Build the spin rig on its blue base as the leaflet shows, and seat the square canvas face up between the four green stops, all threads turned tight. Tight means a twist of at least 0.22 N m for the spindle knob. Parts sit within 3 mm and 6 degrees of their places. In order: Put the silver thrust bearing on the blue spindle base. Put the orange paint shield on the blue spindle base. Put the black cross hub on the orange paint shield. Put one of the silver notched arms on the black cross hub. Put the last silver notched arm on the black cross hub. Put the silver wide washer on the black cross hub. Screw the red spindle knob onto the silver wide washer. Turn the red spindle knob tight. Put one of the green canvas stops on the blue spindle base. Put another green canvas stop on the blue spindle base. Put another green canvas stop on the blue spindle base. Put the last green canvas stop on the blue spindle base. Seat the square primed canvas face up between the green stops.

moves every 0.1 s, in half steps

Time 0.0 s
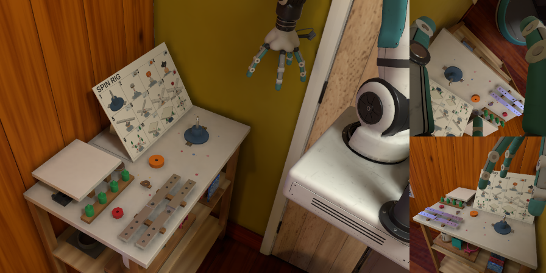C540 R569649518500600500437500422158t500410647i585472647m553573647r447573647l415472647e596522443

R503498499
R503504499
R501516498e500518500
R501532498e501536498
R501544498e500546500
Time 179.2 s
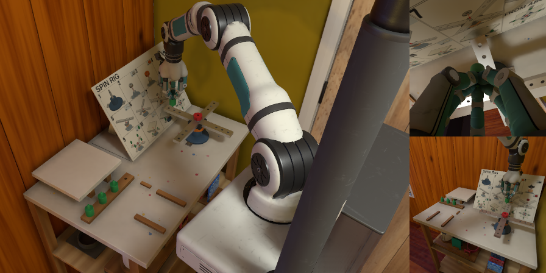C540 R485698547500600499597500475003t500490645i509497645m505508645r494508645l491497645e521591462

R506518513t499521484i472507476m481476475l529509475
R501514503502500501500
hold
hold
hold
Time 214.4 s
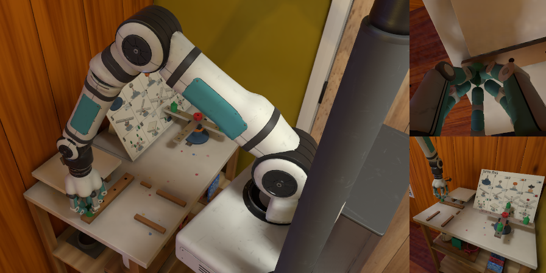C540 R430725433500600500599500484019t500483647i517494647m510514647r490514647l483494647e483577413

Rt500506500i494502500m497496500r503496500
Rt500506500i494502500m496495500r503495500l505502500
Rt500506500i494502500m496495500r503495500l503501500
Rt500502499i496501498m499498499r502498499l503501499
Rt500506496i490503493m495492494r506492494l509502495
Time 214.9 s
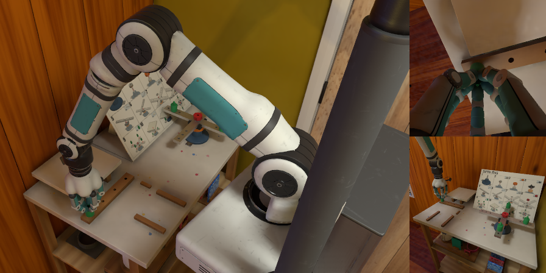C540 R430724433500600500599500484010t500488648i512496649m507511649r492511649l488496647e483577413

Rt500507495i489504492m494491493r507491493l509503494
Rt500508495i487504492m494491493r507490492l510503494
Rt500508495i486504492m494491494r508489492l510503494
Rt500509495i485505491m493491493r509488491l511504493
Rt500510494i484505490m493490492r510487491l512504492
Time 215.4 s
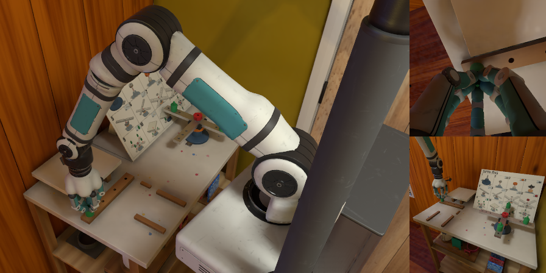C540 R430724433500600500599500484008t500489647i513496648m506508646r492511647l489497646e483577413

Ri482506489m492489492r511486490l513504492
R503488499t500511493i481506488m491488491r511485489l514505491
R504466501t500512493i480506487m491487490r512484488l515505490
R507450505t500512492i479506486m490486488r509487490l517505488
R514450513500502500500t500513492i478506485m490485488r510487489l518506488
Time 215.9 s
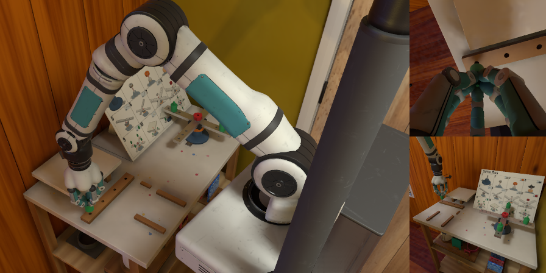C540 R430717433500600500599500484005t500489646i512497648m505508645r494508646l490496645e486573412

R526460528498504499500t500514491i477506484m490484487r510486489l518506487
R539466545498506499500t500515491i476506483m489483487r511486489l519507487
R553470561500508500500t500516490i475507482m489482485r511485488l520507485
R567474576500510500500t500516489i473507480m488481484r512484487l521507484
R577478588500512500500t500517488i476508482m487480483r512484486l522508483
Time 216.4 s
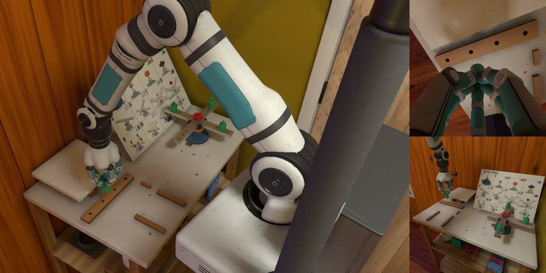C540 R441710446500600499598500478004t500490646i509497646m506508645r494508645l490496645e495566418

R580478593500512500500t500518488m487480482r513483485l523508482
R580478592500510500500i476508482m486479481r513482484l524508481
R580478592503510499500t500519487i475508481m485478480r514481483l525508480
R580478592503512499500t500520486i474508480m485477479r514480483l526508479
R580478592500512500500i474509479m484476478r515479482l527509478
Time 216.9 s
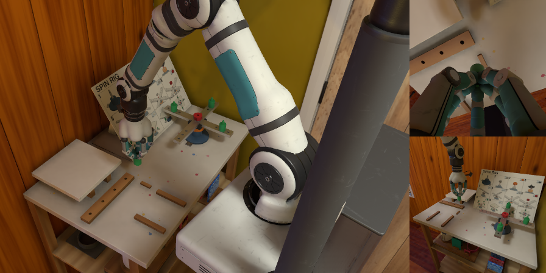C540 R464704473499600500594500467004t500490646i509497646m506508645r494508645l490496645e508562428

R580478592500512500500t500521485i473509478m484476477r515479481l528509477
R580478592501512498500t500522484i472509477m483475475r516478480l528510476
R578478591501512498500i471509476m483474474r516477479l529510475
R578478591503512499500t500523483i471509475r517477478l530510474
R576480586503510499500
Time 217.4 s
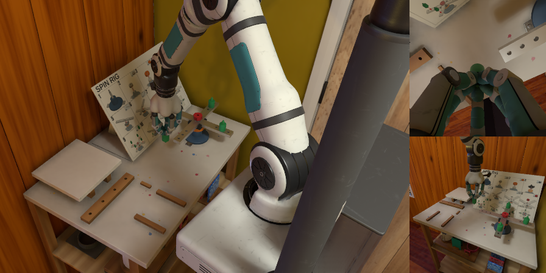C540 R484699498500600500590500457004t500490645i509497646m505508645r494508645l491497645e520562438

R569482577500510500500
R556488564500508500500
R544494549501506498500
R529504533i471509476m482473473r516477479
R516516516500502500500
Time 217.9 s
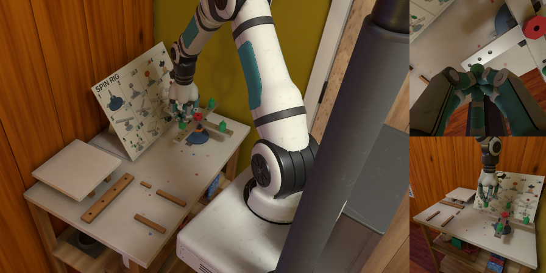C540 R496698512500600499588500452003t500490645i509497646m505508645r494508645l491497645e526565445

R505518504
R503508499
R503500499503500499500
hold
hold
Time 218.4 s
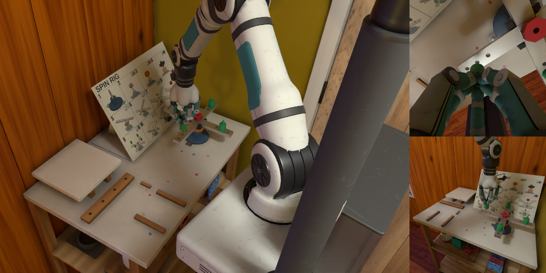C540 R496700513500600500587500451003t500490645i509497646m505508645r494508645l491497645e526566446

R499500496503500499500
R499504496509500499500
R499506496509500499500
R499508497r515477480l531510473
R501510498
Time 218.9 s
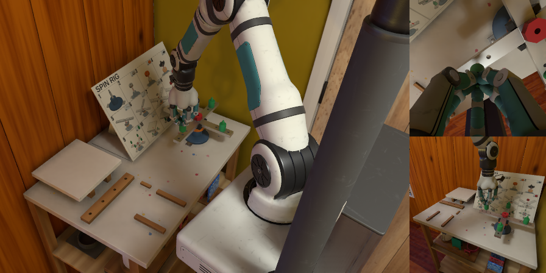C540 R496702512501600504587501451003t500490645i509497646m505508645r494508645l491497645e525565445

R503510499
R503510499
R503510499
R501508498
R501508498
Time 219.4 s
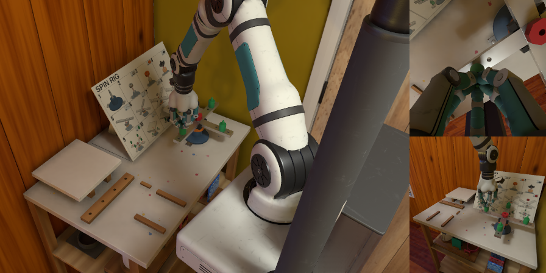C540 R496705512501600504587501451003t500490645i509497646m505508645r494508645l491497645e525567447

R501510498502500501500t500524482i472509477m482473472
R503510499
R501508498
Rr514477481l531510472
R501500498
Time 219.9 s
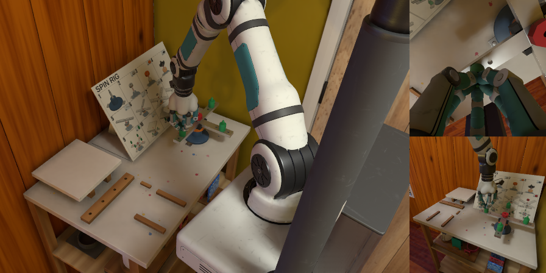C540 R496707512501600505587502451003t500490645i509497646m505508645r494508645l491497645e524568448

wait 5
R501500498
hold
hold
R501498498t499524482i472508478m482472471r513478482
Rt499521485i476507482m484475476r511481485l527509477
Rt500509495i489503494m493489492r505491495l513504492
Rt500499500i500501500m500500501r501500500l501500500
Ri501500500m500501500r500501500l499500500
Rt500500499m500500499
Rt500500499i500500499m500500499r499500499l500500499
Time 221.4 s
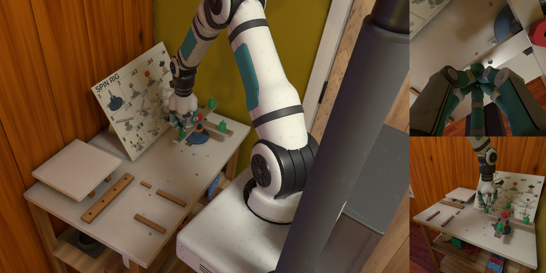C540 R496707512501600505587502451008t500488646i511497646m507510646r493509646l488496646e524568448

Rt500499499i501499499m501501499r499501499l499500499
Rt500496499i504499499m502503499r497503499l496499499
Ri504498499m503503499r497504499
Rt500498500i504499500m502502500r498503500l498499500
Rt500499501r499502501l499500501
Rt500499501i502499501m501501501l499500501
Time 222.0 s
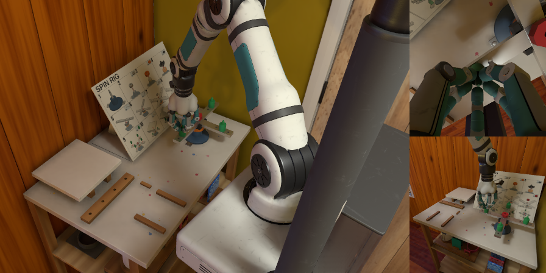C540 R496707512501600505587502451018t500483646i516495646m510513645r490514646l484495646e524568448

Rt500498501m501502501r500501501l498500501
Ri501499501m501502501r500501501
Rm501501501
R501496498t500498501i502499501m502502501r499502501l498499501
R503480499t500495500i505498500m503504500r497504500l495498500
R503460499t500492500i508498500m505507500r495507500l492497500
R503438499t500490500i510497500m506509500r494509500l489497500
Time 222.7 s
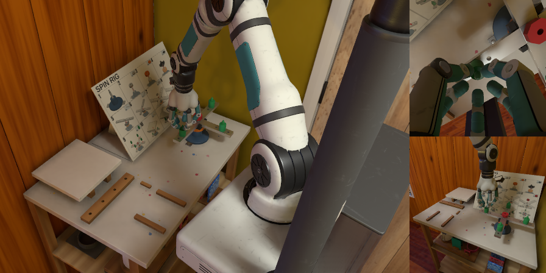C540 R496702512501600505587502451031t500476646i522493646m514519646r486519646l478493646e525566446

R503426499t500489500i511497500m507510500r493510500l488496500
R501428498t500488500i512496500m507510500r493510500l488496500
R499438497t500488500i512496501m507510501r493510501l489496501
R499460497t500489500i512496501m507510501r493510501l489496501
Rt500489500i511496500m507510500r493510500l489496500
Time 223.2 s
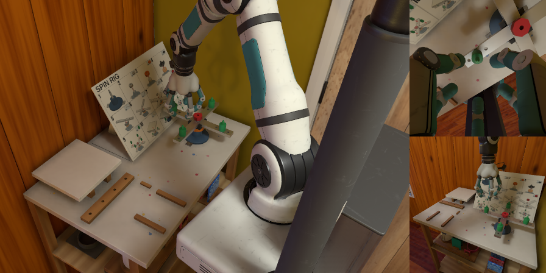C540 R496687512501600505587502451067t500458647i539487647m524533647r476533647l461487647e528558438

Rt500489500i511496500m507510500r493509500l488496500
Rt500489500i511496500m507510500r493509500l488496500
Rt500489500i511496500m507509500r493509500l488497500
R503498499t500491500i510497500m506508500r494509500l490497500 B499501500
Rt500494500 B493506500
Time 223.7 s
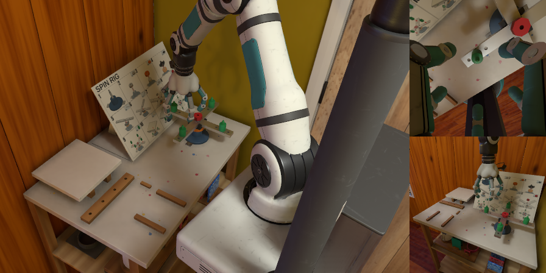C540 R496688512501600505587502451099t500442647i554482647m534546647r466547647l445482647e528558438

B482516500
B472525500
B465531500
B464531500
B469527499
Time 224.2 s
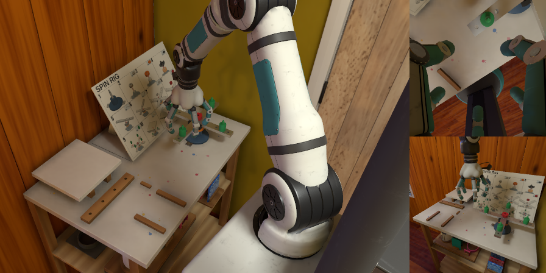C540 R500687490501600505587502451103t500440647i557482647m535548647r465549647l443482647e532558419

B479519500
B490509500
hold
hold
hold
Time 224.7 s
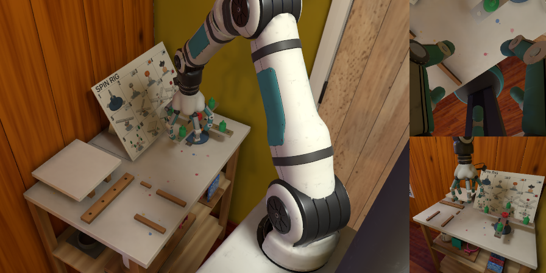C540 R501688486501600505587502451103t500440647i557482647m535548647r465549647l443482647e533559412

hold
hold
Rt500519500
Rt500508505
Rt500511503
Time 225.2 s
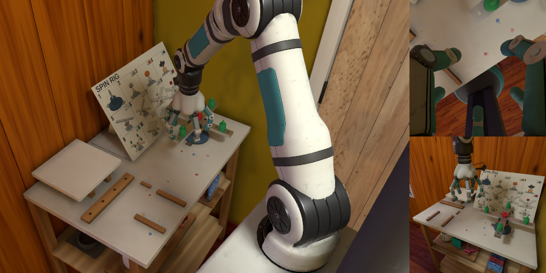C540 R501687486501600505587502451096t500451650i557482647m535548647r465549647l443482647e533558412

Rt500514501
Rt500520498
Rt500519497
Rt500518496
Rt500517496
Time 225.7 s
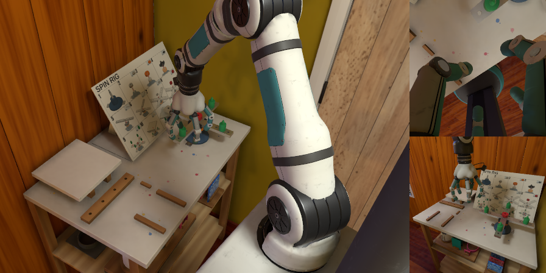C540 R501687486501600505587502451078t500478647i557482647m535548647r465549647l443482647e533558412

Rt500517495
Rt500516494
Rt500517492
Rt500516492
R501500498500498500500t500515491
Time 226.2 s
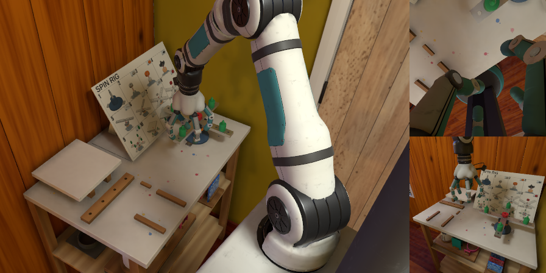C540 R501687486501600505587502451066t500504636i557482647m535548647r465549647l443482647e533558412

R492502493503486499500t500512492
R483504488508472496500
R475506481511456493500
R470508477511448493500
R468508476511444491500t500501498
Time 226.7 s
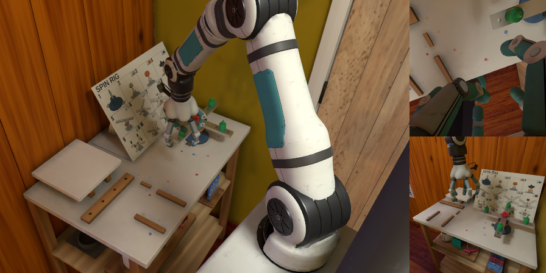C540 R495690482502599513599500484073t500514630i557482647m535548647r465549647l443482647e530558410

R468508476514442490500t500501497
R469508474513442488500t500500498
R471510475511444487500t500500498
R471510475511444487500t500501498
R472510476512444485500t500501497
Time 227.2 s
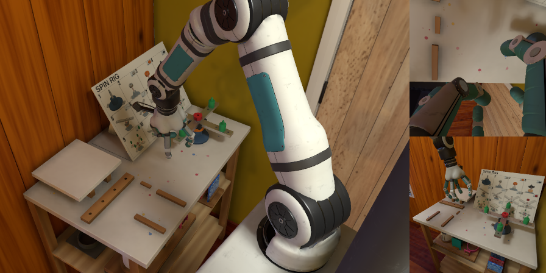C540 R486692476504597526592487536074t500515626i557482647m535548647r465549647l443482647e525557405

R471510475512446483500t500501497
R471510475511446481500
R472510476512446479500
R473510474512446479500
R473510474510448478500t500500501
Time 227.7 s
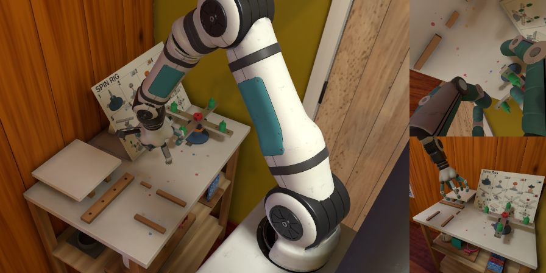C540 R479695470506593537564468570074t500516623i557482647m535548647r465549647l443482647e519557401

R472508476510448476500
R472510476509448474500t500500502
R473510474510448472500t500499502
R472510476510450472500t500500501
R472510476510450472500t500500498
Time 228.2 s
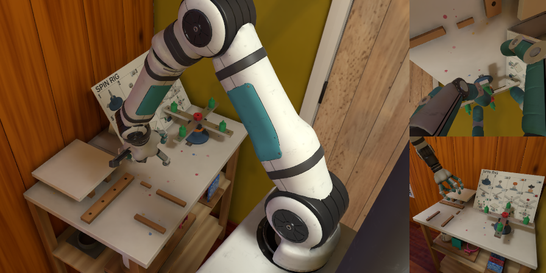C540 R471698464507586550510450586074t500515626i557482647m535548647r465549647l443482647e512559397

R472510476511452470500t500501497
R472510476509452467500
R472510476510452465500
R472510476508454465500
R472510476508454465500
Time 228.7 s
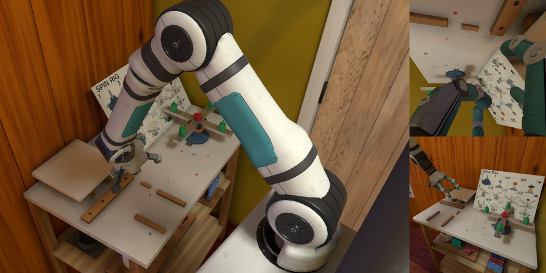C540 R464701458509580560462447576074t500516623i557482647m535548647r465549647l443482647e504564393

R470510477508456465500
R472510478509456463500
R472510478509458461500t500500501
R470510477508458458500
R470512477508460458500t500499502
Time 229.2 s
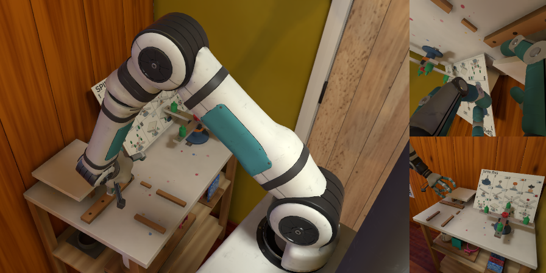C540 R454704451510570570417468545074t500516624i557482647m535548647r465549647l443482647e495570388

R469510479508460458500
R469510479509462456500t500499502
R467510478508462454500t500500501
R467510478508464454500t500501498
R467510480508464454500t500501497
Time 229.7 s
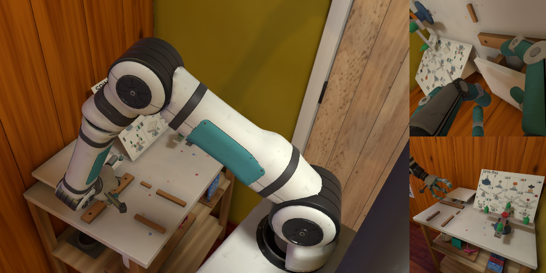C540 R445707446511560579401505511074t500516624i557482647m535548647r465549647l443482647e486578383

R466510482508466454500
R464510481506468451500
R464510481506468451500
R462510482507470449500
R462510482507470449500
